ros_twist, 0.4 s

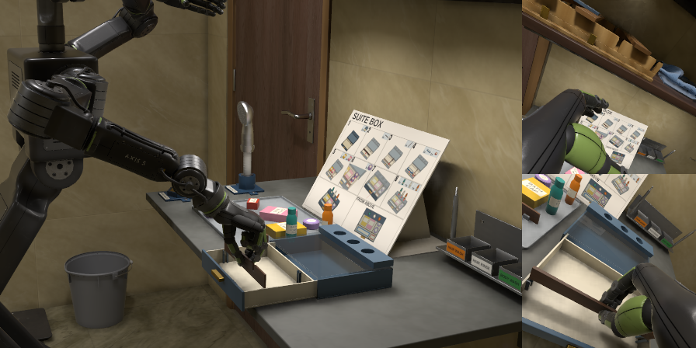R 267 -583 60, 8 2 -100, 99 -13 7, 0, tips 15 40 124, 23 53 126, 6 54 125, -11 43 56, -22 42 51. L 368 -123 550, 29 -87 -39, -95 -31 -2, 96, tips 15 12 123, 21 -106 124, 4 -106 125, -13 -107 122, -28 -104 102. Camera -328 -1829 598, 44 86 -25, 89 -45 2

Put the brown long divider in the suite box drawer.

right_twist: {linear: {x: 0.001, y: -0.001, z: -0.014}, angular: {x: 0.00, y: 0.00, z: 0.00}}
right_gripper: {position: 0.000}
right_thumb: {thumb_x: 0.000, thumb_y: 0.000, thumb_z: 0.000}
right_index: {index_x: 0.000, index_y: 0.000, index_z: 0.000}
right_middle: {middle_x: 0.000, middle_y: 0.000, middle_z: 0.000}
right_ring: {ring_x: 0.000, ring_y: 0.000, ring_z: 0.000}
right_little: {little_x: 0.000, little_y: 0.000, little_z: 0.000}
left_twist: {linear: {x: 0.000, y: 0.000, z: 0.000}, angular: {x: 0.00, y: 0.00, z: 0.00}}
left_gripper: {position: 0.096}
left_thumb: {thumb_x: 0.000, thumb_y: 0.000, thumb_z: 0.000}
left_index: {index_x: 0.000, index_y: 0.000, index_z: 0.000}
left_middle: {middle_x: 0.000, middle_y: 0.000, middle_z: 0.000}
left_ring: {ring_x: 0.000, ring_y: 0.000, ring_z: 0.000}
left_little: {little_x: 0.000, little_y: 0.000, little_z: 0.000}
